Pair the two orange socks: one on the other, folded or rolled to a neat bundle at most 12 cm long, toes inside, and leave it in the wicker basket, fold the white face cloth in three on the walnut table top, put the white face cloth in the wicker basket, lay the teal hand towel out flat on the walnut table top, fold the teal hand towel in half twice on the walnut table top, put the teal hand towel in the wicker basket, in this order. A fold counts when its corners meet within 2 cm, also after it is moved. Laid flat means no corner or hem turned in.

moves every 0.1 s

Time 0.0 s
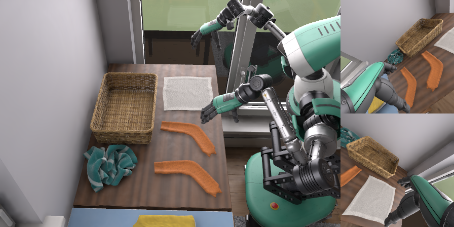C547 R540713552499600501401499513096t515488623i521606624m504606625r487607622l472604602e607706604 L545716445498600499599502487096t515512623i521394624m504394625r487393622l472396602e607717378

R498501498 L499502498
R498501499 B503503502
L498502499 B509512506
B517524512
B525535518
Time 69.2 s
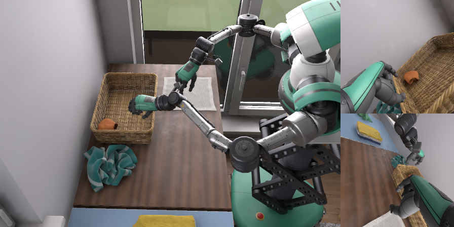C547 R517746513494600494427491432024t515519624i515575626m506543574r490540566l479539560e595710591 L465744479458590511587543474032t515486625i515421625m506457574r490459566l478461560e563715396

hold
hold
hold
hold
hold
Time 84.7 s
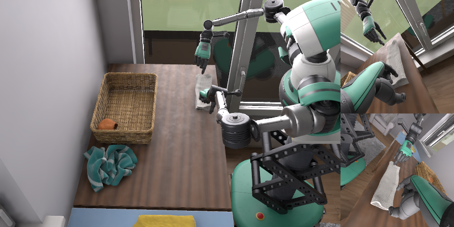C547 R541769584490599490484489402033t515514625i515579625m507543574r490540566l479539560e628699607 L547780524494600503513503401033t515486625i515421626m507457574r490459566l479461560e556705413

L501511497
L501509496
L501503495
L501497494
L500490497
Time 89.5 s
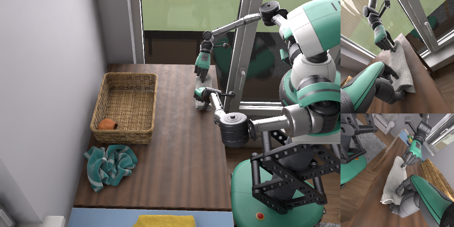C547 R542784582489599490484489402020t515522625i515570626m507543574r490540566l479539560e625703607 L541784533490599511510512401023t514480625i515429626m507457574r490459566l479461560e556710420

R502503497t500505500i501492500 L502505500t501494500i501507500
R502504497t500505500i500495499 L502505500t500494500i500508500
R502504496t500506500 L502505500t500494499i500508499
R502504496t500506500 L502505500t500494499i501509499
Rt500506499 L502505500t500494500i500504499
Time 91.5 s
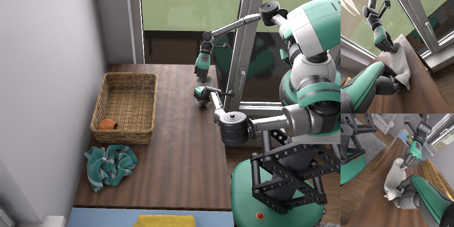C547 R542784580489599490484488402000t517543624i518564626m507543571r490540564l479539557e624703607 L541784535490599511510512401000t516456624i516436626m507457572r490459564l479461558e556711421

R503504499m500500497r500500497l501500497 Lm500500497r500500497l501500497
Rm500500497r500500497 Lm500500497r500500497
Rt502527486m500500497r500500497l500500498 Lm500500497l500500498
Rm500500497r500500497l500500498 Lm500500497r500500497l500500498
Rm500500497l500500498 Lt504474487m500500497l500500498
Rm500500497r500501498l500501498 Lm500500497r500499497l500499498
Rm500501498r500501498l500501498 Lm500500497l500499498
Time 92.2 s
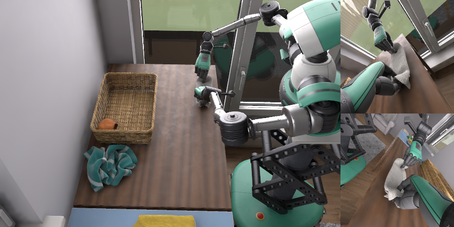C547 R542784580489599490484488402000t517543624i517564626m507544564r490540558l479540553e625703607 L541784535490599511510512401000t515456624i515436625m507457566r490459558l479460553e556711421

Rm500501498 L502505497m500500497r500499498
R502500499r500501499l500501499 L502501497m500499498l500499499
R502495499m500501499l500501499 L501496497r499499499l500499499
R502486499r499501499 L501488498m499499499
R501477498r499501499 L501479498r500499499l500499499
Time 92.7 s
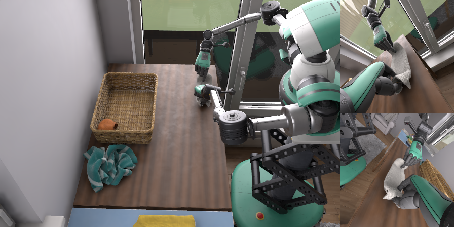C547 R542780580490599490484489402000t517543624i517564626m507545563r490541557l478541551e626702607 L541780535490599510510511401000t515456624i515437625m507455563r490458557l478459551e556709421

R499469496r499502499 L499470496r500499499
R497465494 L496465493e498479509
R492463490 L492463491i505528488e499479505
R488464487 L488464488e499482504
R484466483 L483467484e499487503
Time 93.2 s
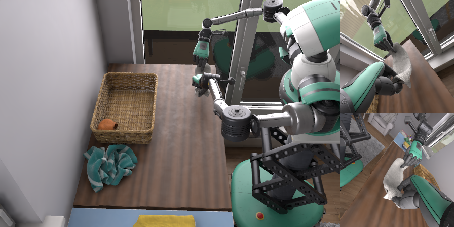C547 R538761576490599490484489402000t517543624i517564626m507545563r490543556l478542551e626699607 L536761531490599510510511401000t516456624i517437625m506455563r490457556l478458551e555699416

R481469480 L479469480e500490500
R478473478501500500500 L476473477
R475478476 L474478476
R474484475501501501500 L472484474
R472488473501502501500e469496488 L471488473499501501500
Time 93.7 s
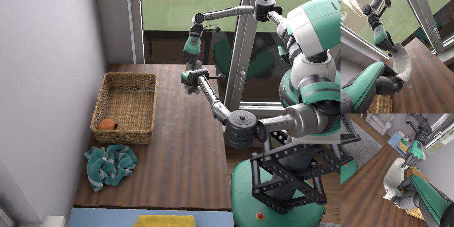C547 R524748564489599491483490402000t517543624i517564626m507545563r490543556l478542551e615695604 L522748519490599510510511401000t517456624i517437626m506455563r490457556l478458551e557696406

R471492472501502501500e466495485 L469493472
R470496471502502501500 L468496471498501501500
R469498470502502501500 L467497470498502501500
R470500470502502501500 L468500469
R469498470502502502500 L467499470499501501500
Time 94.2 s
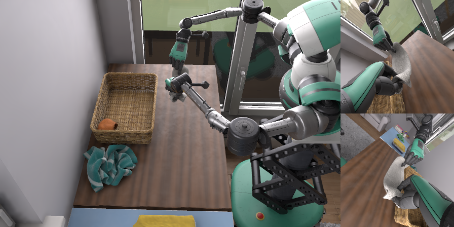C547 R507746549488599494480492402000t516543624i517564626m507545563r490543556l478542551e598693594 L504746504489599508507509401000t517456624i517437626m506455563r490457556l478458551e559699402

R470498471501502502500 L467499470498501502500
R471499472501502501500e470502473 L469498471498502502500e494500522
R472499473502502501500e471501471 L471499472e493499524
R476498476502502502500 L474498475499501501500e493499525
R482499480 L480500479e492500527
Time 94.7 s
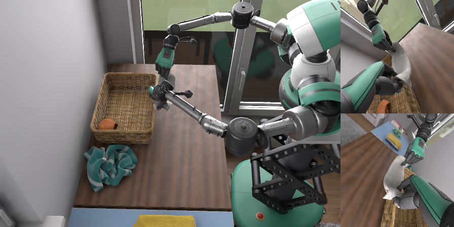C547 R492745535486599496477493403000t516543624i517564626m507545563r490543556l478542551e583691580 L488745490487599506504507400000t517456624i517437626m506455563r490457556l478458551e558700403

R488499486501501501500 L487500486499501501500e493499526
R493499490 L492500490
R498500495 L497500494
L500500497
hold
hold
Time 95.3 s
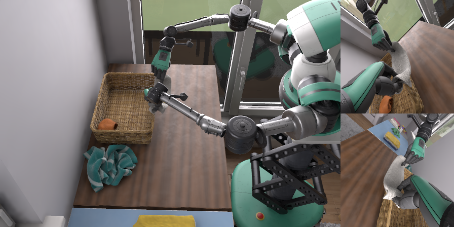C547 R488745532486599497477493403000t516543624i517564626m507545563r490543556l478542551e580692575 L484744487486599506504506400000t517456624i517437625m506455563r490457556l478458551e558700405

hold
B501499501
B505496503
B512491506
B520486510
B525481513
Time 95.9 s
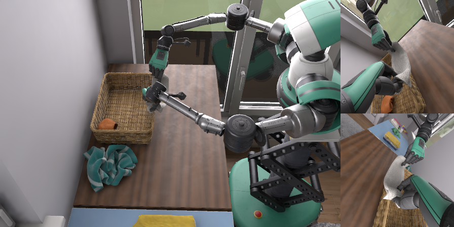C547 R484744532485599497479494403000t516543624i517564626m507545563r490543556l478542551e573692578 L481744487485599506506507400000t517456624i518437626m506455563r490457556l478458551e555700408

B528479514
R493504500 B529479514
B530479516
L487509497 B528480516
R493504500 B523483513
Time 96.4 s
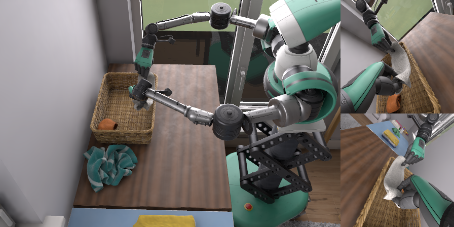C547 R467745536486599496484494401000t517543624i517564626m507545563r490543556l478542551e552694582 L466745491486599505511506401000t517456624i518437625m506455563r490457556l478458551e543701419

B516487509
B508492505
hold
hold
hold
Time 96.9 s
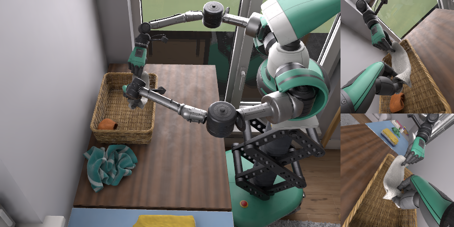C547 R462745538486599496485494401000t517543624i517564626m507545563r490543556l478542551e546694584 L462744492485599505513506401000t517456624i518437625m506455563r490457556l478458551e540701422

hold
L497502500
hold
hold
hold
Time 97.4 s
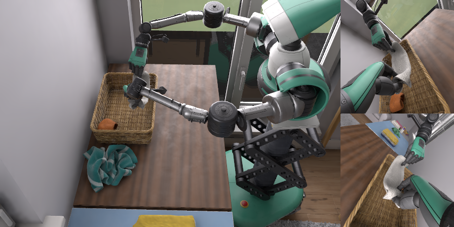C547 R462744538486599496485494401000t517543624i517564626m507545563r490543556l478542551e546694584 L462744492485599504513506401000t517456624i518437625m506455563r490457556l478458551e540701422

hold
hold
R497508499 L497508499
R497516499 L497517499
R496527500500500500500 L496528499
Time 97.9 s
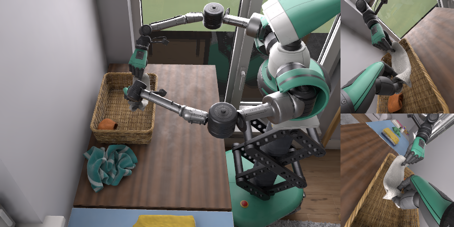C547 R462748537486599496485494401000t517543624i517564626m507545563r490543556l478542551e546695584 L462748492485599505513506401000t517456624i518437625m506455563r490457556l478458551e540703422

R495536501500501501500 L495537499
R494542501 L495543499
R495543501500501501500e505517509 L495544499
R496540501500501502500e505515510 L496540499
R496535501 L496535498500500501500
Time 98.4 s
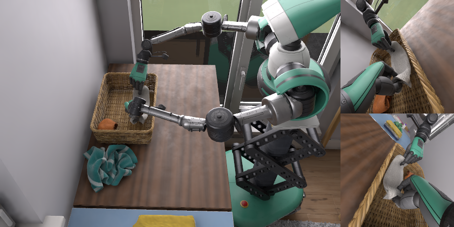C547 R461769538484599495484493402000t517543624i517564626m507545563r490543556l478542551e545705582 L461769492485599505513507401000t517456624i518437626m506455563r490457556l478458551e541712427

R497529500501501502500 L496529499
R498524500501501502500 L496524499500499501500
R498517500 L497517499
R497511500501501501500 L497511498
R497506499 L497507498
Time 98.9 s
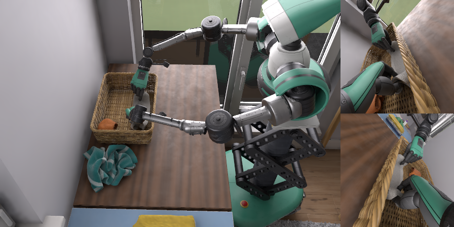C547 R460778538481598497482493402000t516543624i517564626m507545563r490543556l478542551e546710581 L461778492484599505514507401000t516456624i518437626m506455563r490457556l478458551e541718429

Le498493497
hold
hold
hold
R498502501t501523488i502474489m500500501 L496502497t501477488i502526489l500500501
R498502503t500506496i500487495m500499504r500500503l500500502 L496502496t500494496i500513495m500501504r500501504l501502502
